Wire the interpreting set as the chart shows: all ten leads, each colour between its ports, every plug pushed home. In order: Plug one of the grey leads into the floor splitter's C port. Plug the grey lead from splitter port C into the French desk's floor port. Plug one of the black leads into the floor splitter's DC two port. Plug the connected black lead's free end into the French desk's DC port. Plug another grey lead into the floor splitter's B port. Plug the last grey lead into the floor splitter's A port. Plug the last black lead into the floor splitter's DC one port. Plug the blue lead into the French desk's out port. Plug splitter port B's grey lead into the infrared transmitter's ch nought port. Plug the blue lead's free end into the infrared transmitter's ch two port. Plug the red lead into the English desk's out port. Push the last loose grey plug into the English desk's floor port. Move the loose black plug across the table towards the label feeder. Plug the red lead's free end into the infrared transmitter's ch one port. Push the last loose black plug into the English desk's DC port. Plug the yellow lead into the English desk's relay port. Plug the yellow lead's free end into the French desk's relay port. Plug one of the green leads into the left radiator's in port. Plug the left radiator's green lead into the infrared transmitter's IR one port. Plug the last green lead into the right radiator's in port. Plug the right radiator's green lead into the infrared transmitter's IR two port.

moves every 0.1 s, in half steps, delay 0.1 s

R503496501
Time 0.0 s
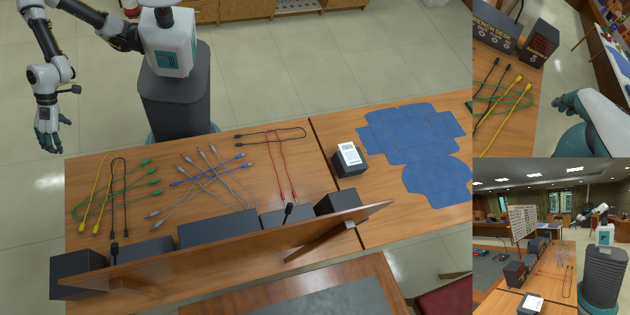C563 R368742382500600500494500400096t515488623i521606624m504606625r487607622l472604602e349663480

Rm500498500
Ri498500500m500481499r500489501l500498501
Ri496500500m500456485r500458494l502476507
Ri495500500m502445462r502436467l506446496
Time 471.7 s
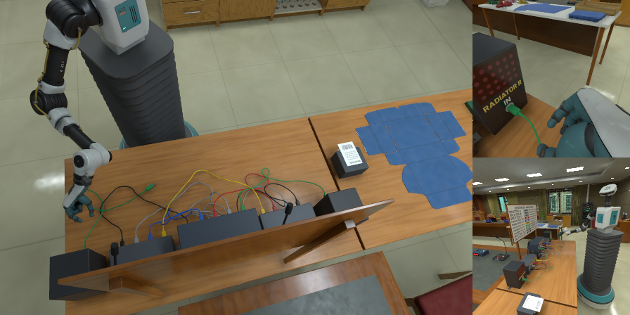C563 R387781322534581453417502444014t515526624i515568625m507543574r490540566l479539560e342742422

R529504523498458501500
R529504523498456501500
R529504523498456501500
R529504523499458498500
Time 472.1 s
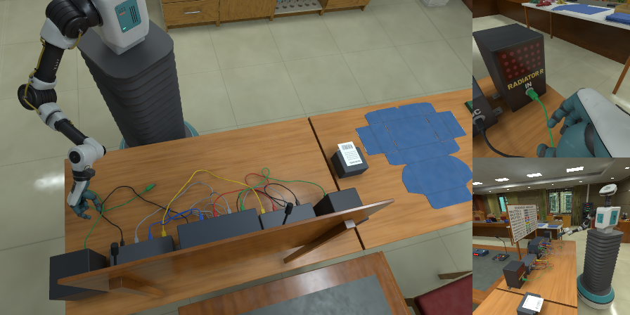C563 R392783326545581463436501423014t515526624i515568625m507543574r490540566l479539560e334738424

R529506523499458498500
R529506523499458498500
R530504522500458500500
R529504520500458500500
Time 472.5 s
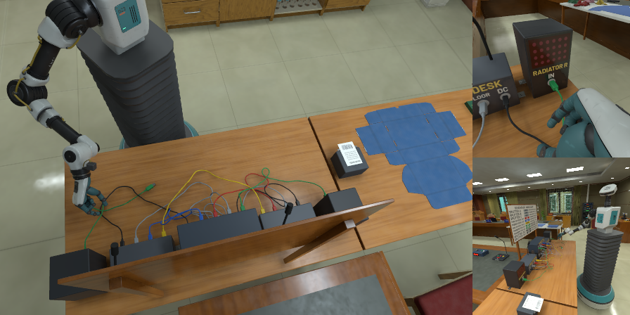C563 R398784331554581477459501409014t515526624i515568625m507543574r490540566l479539560e328733424

R529504520499458498500
R529506520499456498500
R529506520499456498500
R531504519500458500500
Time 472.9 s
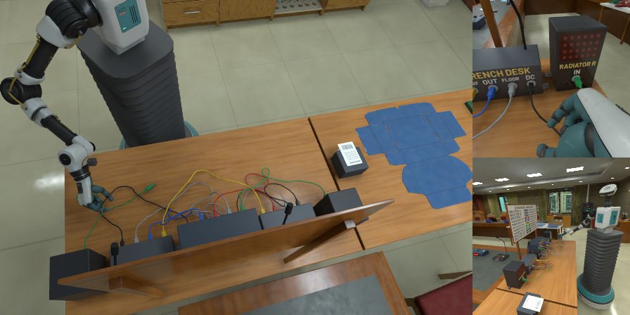C563 R404786335559580492487500401014t515526624i515568625m507543574r490540566l479539560e326730423

R530504522500458500500
R532504521500458500500
R531504519499458498500
R531504519500458500500
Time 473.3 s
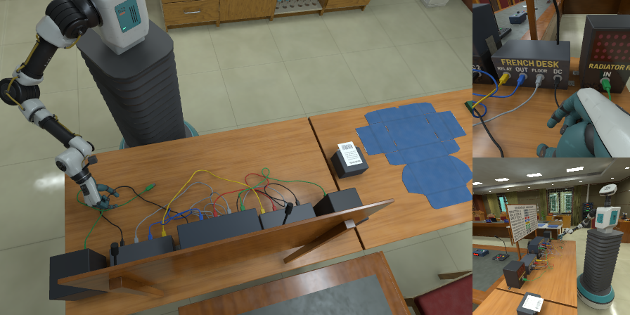C563 R409787340560580509514500401014t515526624i515568625m507543574r490540566l479539560e326729420

R532504521500456500500
R532504521500456500500
R533506523502456499500
R531504524502458499500
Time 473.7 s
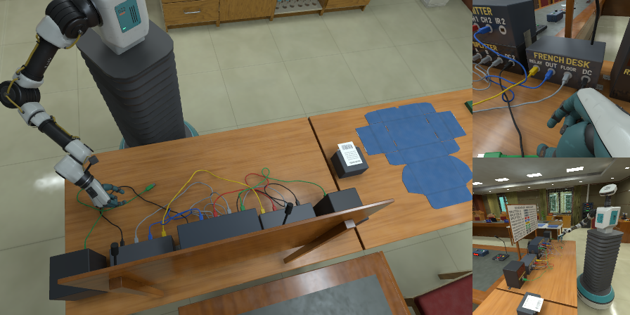C563 R415789345555579527544501410014t515526624i515568625m507543574r490540566l479539560e329728415

R530502522500462500500
R528502519499466498500
R522502515500472500500
R515500510500482500500
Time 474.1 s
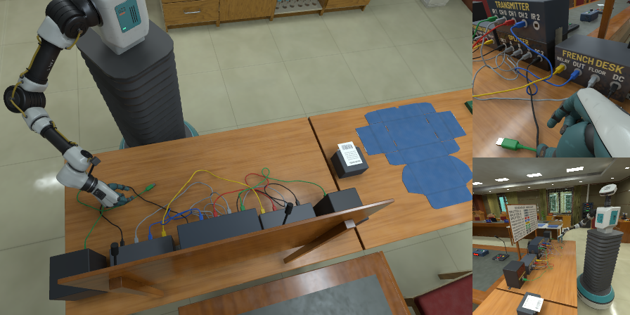C563 R420790348549579537560500420014t515526624i515568625m507543574r490540566l479539560e335730412

R507498505500490500500
hold
hold
hold
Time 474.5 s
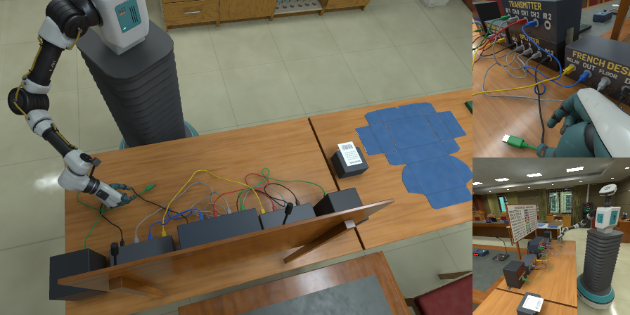C563 R420790348548579539563500423014t515526624i515568625m507543574r490540566l479539560e336730411

hold
hold
R504498503
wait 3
R515506515
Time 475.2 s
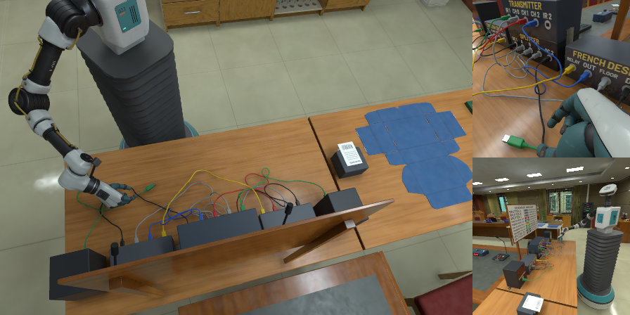C563 R420790349548579539563500423014t515526624i515568625m507543574r490540566l479539560e336731411

R531518527
R551534543
R558542548
R551546543
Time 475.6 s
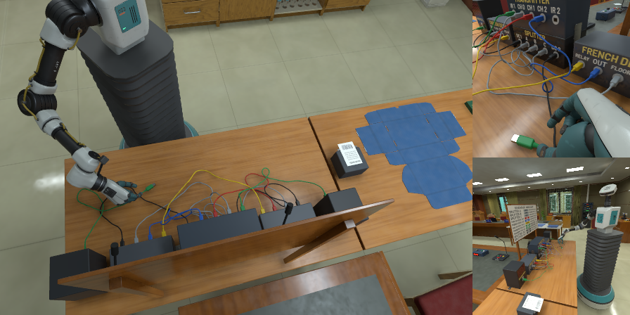C563 R428796355548579539563500423014t515526624i515568625m507543574r490540566l479539560e342739417

R535546531
R515544515
R506538506
R500522500
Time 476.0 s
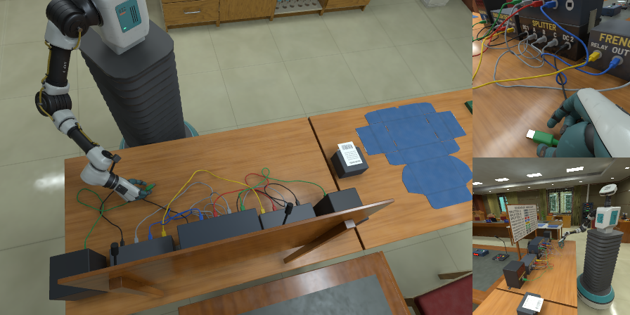C563 R432804359548579539563500423014t515526624i515568625m507543574r490540566l479539560e349746422

hold
Rt499500500
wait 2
Rt499505500i500495500
hold
